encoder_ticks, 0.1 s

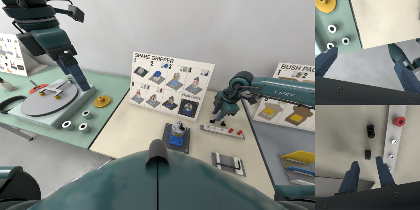R joints 90 63 -104 108 -95 76 -44, 427 -302 911, 1 0 -100, -100 1 -1, 32. L joints 123 56 -93 113 -64 106 19, 370 239 1174, 0 2 -100, -65 -76 -1, 110. Torso joints 421. Base. Head 0 48. Camera 108 0 1347, 67 0 -74, 0 -100 0
3072,2766,861,3277,972,2912,1549,32,3444,2686,988,3331,1324,3250,2264,110,421,0,0,2048,2049,2594

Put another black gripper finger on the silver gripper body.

3069,2764,860,3278,968,2908,1549,32,3444,2686,988,3331,1324,3250,2264,110,421,0,0,2048,2050,2594
